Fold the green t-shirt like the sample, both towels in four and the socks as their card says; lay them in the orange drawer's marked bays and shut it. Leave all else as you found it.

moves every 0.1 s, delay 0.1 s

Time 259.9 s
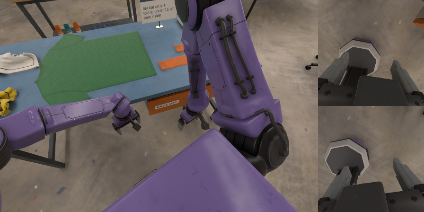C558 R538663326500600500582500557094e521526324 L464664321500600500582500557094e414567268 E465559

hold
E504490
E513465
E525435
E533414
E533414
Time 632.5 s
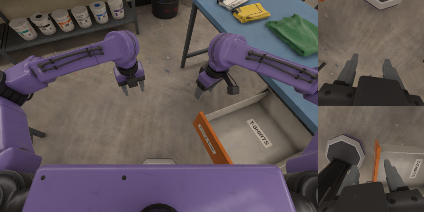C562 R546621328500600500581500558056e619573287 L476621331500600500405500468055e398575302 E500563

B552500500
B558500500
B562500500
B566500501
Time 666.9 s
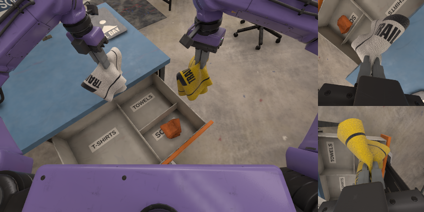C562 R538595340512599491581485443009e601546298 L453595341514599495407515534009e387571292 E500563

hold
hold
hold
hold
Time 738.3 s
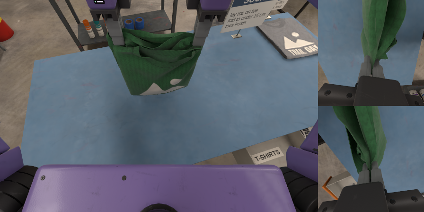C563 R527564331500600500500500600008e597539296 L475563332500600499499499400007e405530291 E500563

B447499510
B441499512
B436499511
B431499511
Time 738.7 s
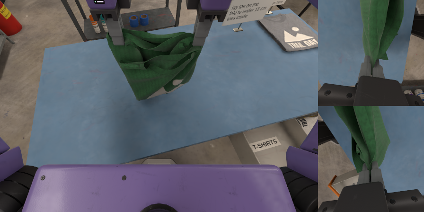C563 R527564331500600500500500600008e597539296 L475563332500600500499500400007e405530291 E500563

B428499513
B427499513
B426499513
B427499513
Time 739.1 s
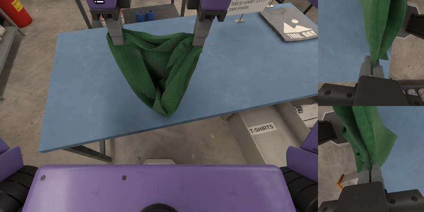C562 R527563332500600500500500600008e597539297 L475563332500600500499500400007e405530292 E500563

L500500500 B429499513
B432499512
B435499512
B440499511
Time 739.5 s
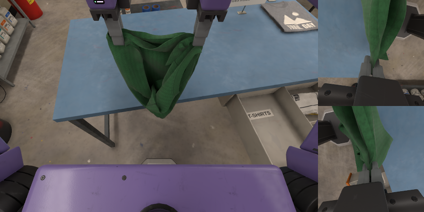C562 R527563332500600500500500600008e597539297 L475563332500600500499500400007e405530292 E500563

B447500509
B454500507
B462500507
B470500507
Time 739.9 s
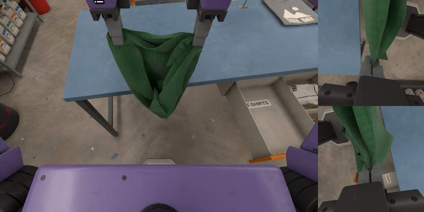C562 R527563332500600500500500600008e597539298 L475563332500600500499500400007e405530293 E500563

B479500504
B488500503
B496500500
B500500495
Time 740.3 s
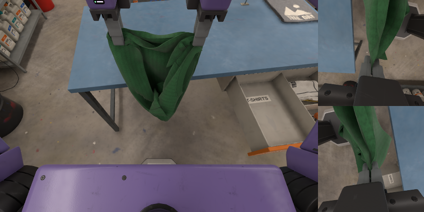C562 R527563332500600500500500600008e597539298 L475563332500600500499500400007e405530293 E500563

B501500489
B500500482
B500500475
R501499498 L501499498 B500500468
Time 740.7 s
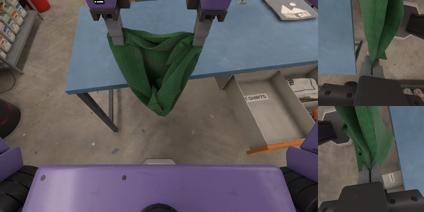C563 R527564332500600500500500600008e597539296 L475563332500600500499500400007e405530291 E500563

B500500461
R502500501 L501500501 B500500456
B500500450
B500500445
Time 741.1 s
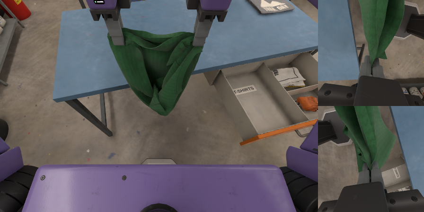C562 R527563332500600500500500600008e597539297 L475563332500600500499500400007e405530292 E500563

L501499499 B500500439
B500500435
L501500500 B500500430
B500500426
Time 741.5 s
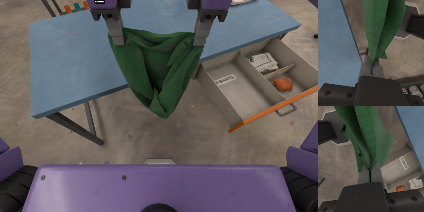C562 R527563332500600500500500600008e597539297 L475563332500600500499500400007e405530292 E500563

B500500422
B500500420
B500500417
B500500414
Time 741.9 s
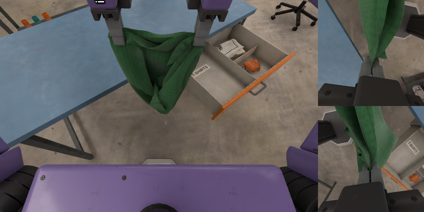C562 R527563332500600500500500600008e597539297 L476563332500600500500500400007e405530292 E500563

R501499499500501500500 B500500412
B500500411
L501499499 B500500411
R500500499 B500500410
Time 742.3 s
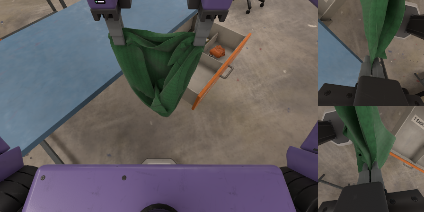C563 R527563332500600500501500600008e598539296 L476563332500600500500500400007e405530292 E500563

B500500410
B500500411
B500500413
B500500414
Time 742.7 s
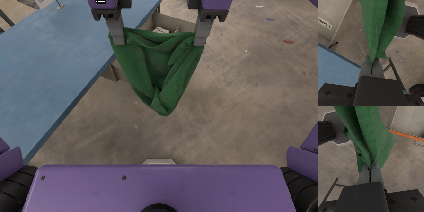C562 R527563332500600500501500600008e597539296 L476563332500600500500500400007e405530292 E500563

B500500416
B500500419
B500500423
B500500427
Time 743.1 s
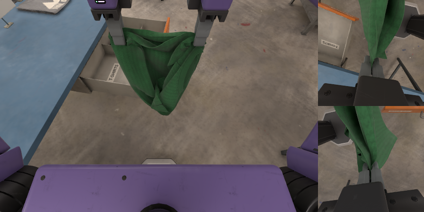C562 R527563332500600500501500600008e597539296 L476563332500600500500500400007e405530292 E500563

B500500431
L499500499 B500500435
B500500440
B500500445
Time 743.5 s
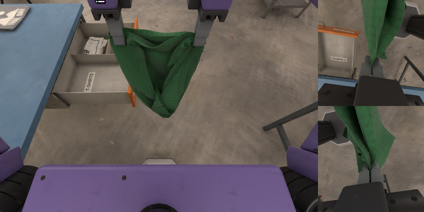C562 R527563332500600500501500600008e597539296 L476563332500600500500500400007e405530292 E500563

R499499500 B500500451
B500500456
L499500500 B500500463
B500500469
